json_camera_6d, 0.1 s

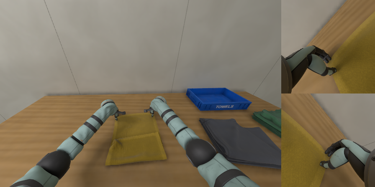R 87 158 723, 0 85 53, -7 -53 85, 26, tips 13 20 105, 18 58 105, 3 59 105. L -175 176 693, 0 85 53, 14 52 -84, 27, tips 13 -19 105, 18 -59 105, 4 -58 105. Base. Head 0 18. Camera 517, 0 -86 -50
{"right": {"position": [0.087, 0.158, 0.723], "rotation": [-0.998, 0.035, -0.055, -0.066, -0.529, 0.846], "gripper": 0.026, "thumb": [0.013, 0.020, 0.105], "index": [0.018, 0.058, 0.105], "middle": [0.003, 0.059, 0.105]}, "left": {"position": [-0.175, 0.176, 0.693], "rotation": [0.990, -0.073, 0.117, 0.138, 0.520, -0.843], "gripper": 0.027, "thumb": [0.013, -0.019, 0.105], "index": [0.018, -0.059, 0.105], "middle": [0.004, -0.058, 0.105]}, "base": [0.000, 0.000, 0.000], "head": [0.002, 0.315]}

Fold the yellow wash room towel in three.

{"right": {"position": [0.087, 0.161, 0.723], "rotation": [-0.998, 0.036, -0.055, -0.065, -0.529, 0.846], "gripper": 0.017, "thumb": [0.013, 0.026, 0.105], "index": [0.018, 0.052, 0.105], "middle": [0.003, 0.054, 0.105]}, "left": {"position": [-0.174, 0.180, 0.693], "rotation": [0.990, -0.073, 0.117, 0.138, 0.520, -0.843], "gripper": 0.018, "thumb": [0.013, -0.025, 0.105], "index": [0.018, -0.055, 0.105], "middle": [0.004, -0.053, 0.105]}, "base": [0.000, 0.000, 0.000], "head": [0.003, 0.315]}
